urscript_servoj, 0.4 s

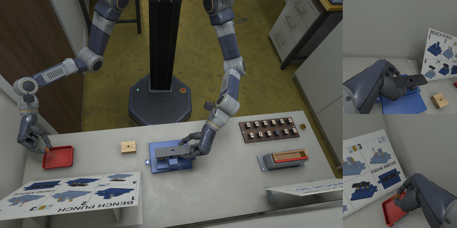R joints 44 42 -6 64 47 -64 14, 634 -455 91, 47 59 -65, 78 -62 0, 4, tips 15 32 124, 16 58 125, 7 46 63, -10 43 56, -22 42 51. L joints 30 46 -48 76 57 -50 40, 650 60 116, 9 -79 -61, -99 -12 0, 18, tips 15 -24 124, 15 -68 125, 7 -45 63, -10 -43 56, -22 -42 51. Torso joints 528. Base. Camera 911 -50 900, -47 8 -88, 3 100 7
servoj([0.7658, 0.7403, -0.1109, 1.1139, 0.8157, -1.1108, 0.2387]) # right
rq_move(243) # right
set_thumb([0.015, 0.032, 0.124]) # right
set_index([0.016, 0.058, 0.125]) # right
set_middle([0.007, 0.046, 0.063]) # right
set_ring([-0.010, 0.043, 0.056]) # right
set_little([-0.022, 0.042, 0.051]) # right
servoj([0.5179, 0.7974, -0.8463, 1.3226, 1.0019, -0.8654, 0.6931]) # left
rq_move(208) # left
set_thumb([0.015, -0.024, 0.124]) # left
set_index([0.015, -0.068, 0.125]) # left
set_middle([0.007, -0.045, 0.063]) # left
set_ring([-0.010, -0.043, 0.056]) # left
set_little([-0.022, -0.042, 0.051]) # left
set_torso([0.528])
set_base([0.000, 0.000, 0.0000])

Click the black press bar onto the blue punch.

rq_move(255) # right
set_thumb([0.016, 0.043, 0.121]) # right
set_index([0.018, 0.047, 0.121]) # right
set_little([-0.021, 0.042, 0.051]) # right
servoj([0.5195, 0.7898, -0.8440, 1.3196, 1.0079, -0.8552, 0.6804]) # left
rq_move(247) # left
set_thumb([0.020, -0.061, 0.109]) # left
set_index([0.022, -0.031, 0.108]) # left
set_ring([-0.011, -0.042, 0.056]) # left
set_little([-0.021, -0.041, 0.051]) # left
